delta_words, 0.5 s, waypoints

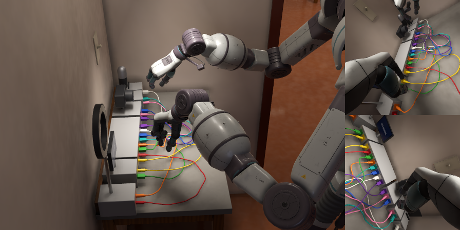R -96 876 1499, -28 88 39, -89 -8 -45, 10, tips 21 36 153, 23 80 155, 9 54 93. L -61 918 1142, -15 98 -14, 70 0 -72, 10, tips 21 -37 153, 23 -79 155, 9 -54 93. Base. Camera 1084, -2 57 82, 100 4 0

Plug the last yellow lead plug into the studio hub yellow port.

done
